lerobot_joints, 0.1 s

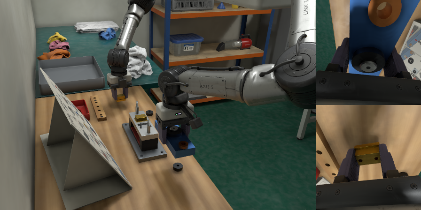R joints 27 54 -76 95 47 -57 -40, 344 -337 51, 0 0 -100, -100 0 0, 38. L joints 43 43 -86 110 48 -76 -26, 364 177 148, 0 0 -100, 99 -13 0, 58. Torso joints 577. Base. Camera 746 820 633, -40 -79 -46, -89 45 2
{"right_j1.pos": 26.7, "right_j2.pos": 54.0, "right_j3.pos": -75.9, "right_j4.pos": 94.8, "right_j5.pos": 46.7, "right_j6.pos": -56.9, "right_j7.pos": -40.4, "right_grip.pos": 40, "left_j1.pos": 43.3, "left_j2.pos": 42.6, "left_j3.pos": -86.4, "left_j4.pos": 109.9, "left_j5.pos": 47.5, "left_j6.pos": -76.1, "left_j7.pos": -25.7, "left_grip.pos": 62, "t1.pos": 576.9, "forward.pos": 0.0, "left.pos": 0.0, "turn_left.pos": 0.0}

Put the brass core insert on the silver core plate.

{"right_j1.pos": 29.7, "right_j2.pos": 55.3, "right_j3.pos": -76.0, "right_j4.pos": 103.7, "right_j5.pos": 46.5, "right_j6.pos": -63.8, "right_j7.pos": -34.5, "right_grip.pos": 30, "left_j1.pos": 43.4, "left_j2.pos": 42.7, "left_j3.pos": -86.3, "left_j4.pos": 110.2, "left_j5.pos": 47.7, "left_j6.pos": -76.4, "left_j7.pos": -25.6, "left_grip.pos": 48, "t1.pos": 576.7, "forward.pos": 0.0, "left.pos": 0.0, "turn_left.pos": 0.0}
